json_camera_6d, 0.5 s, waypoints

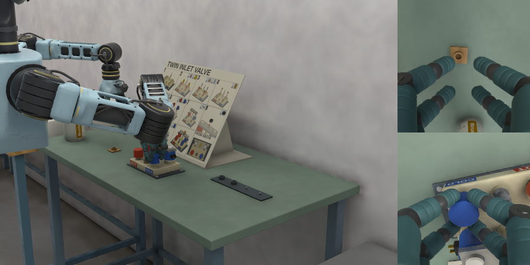R -138 71 1682, 1 96 27, -45 -24 86, 6, tips 19 -11 131, 19 11 131, -19 12 131, -19 -11 131. L -297 -54 1879, 1 96 27, -76 18 -63, 18, tips 18 17 131, 19 -17 131, -19 -17 131, -19 17 131. Base. Camera 1354, -1 -96 -27
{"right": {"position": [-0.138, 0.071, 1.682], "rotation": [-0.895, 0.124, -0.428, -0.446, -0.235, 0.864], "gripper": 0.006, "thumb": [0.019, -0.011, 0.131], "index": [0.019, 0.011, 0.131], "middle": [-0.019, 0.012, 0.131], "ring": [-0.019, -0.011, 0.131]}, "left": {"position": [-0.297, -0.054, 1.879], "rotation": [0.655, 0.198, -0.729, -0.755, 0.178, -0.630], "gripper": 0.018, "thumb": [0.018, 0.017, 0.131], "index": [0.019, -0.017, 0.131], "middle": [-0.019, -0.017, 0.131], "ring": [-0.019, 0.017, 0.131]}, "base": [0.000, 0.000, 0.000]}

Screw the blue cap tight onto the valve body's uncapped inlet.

{"right": {"position": [-0.139, 0.058, 1.678], "rotation": [-0.719, 0.187, -0.669, -0.694, -0.185, 0.695], "gripper": 0.016, "thumb": [0.019, -0.017, 0.131], "index": [0.019, 0.017, 0.131], "middle": [-0.019, 0.017, 0.131], "ring": [-0.019, -0.015, 0.131]}, "left": {"position": [-0.297, -0.054, 1.880], "rotation": [0.655, 0.199, -0.729, -0.756, 0.178, -0.630], "gripper": 0.018, "thumb": [0.018, 0.018, 0.131], "index": [0.019, -0.016, 0.131], "middle": [-0.019, -0.018, 0.131], "ring": [-0.019, 0.017, 0.131]}, "base": [0.000, 0.000, 0.000]}
